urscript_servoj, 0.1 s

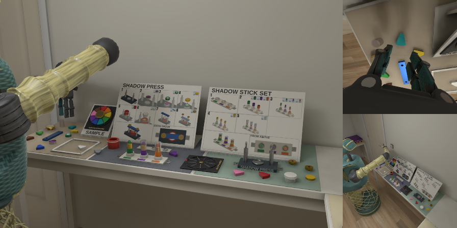R joints 109 -13 73 81 -66 -73 89, 590 395 95, -3 1 -100, -3 -100 -1, 47. Torso joints 575. Base. Camera -273 -1293 584, 67 69 -27, 71 -70 -1
servoj([1.8968, -0.2288, 1.2826, 1.4111, -1.1549, -1.2737, 1.5544])
rq_move(148)
set_torso([0.575])
set_base([0.000, 0.000, 0.0000])

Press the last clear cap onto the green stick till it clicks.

servoj([1.8703, -0.3219, 1.2760, 1.2850, -1.1552, -1.2796, 1.5556])
set_base([0.000, 0.000, -0.0002])
